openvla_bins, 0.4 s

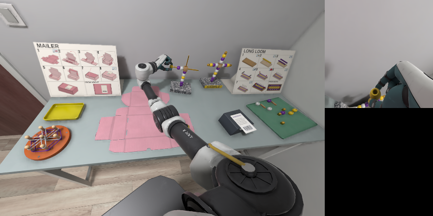R 55 -277 730, 80 14 58, 15 -99 3, 10, tips 15 29 125, 15 63 126, 7 43 69, -10 41 61, -21 40 55. Base. Head -35 41. Camera 534, 9 -66 -75

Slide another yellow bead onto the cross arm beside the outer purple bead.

145 130 127 128 128 128 0 128 127 128 128 130 128 128 128 130 128 128 130 128 128 129 128 128 128 128 128
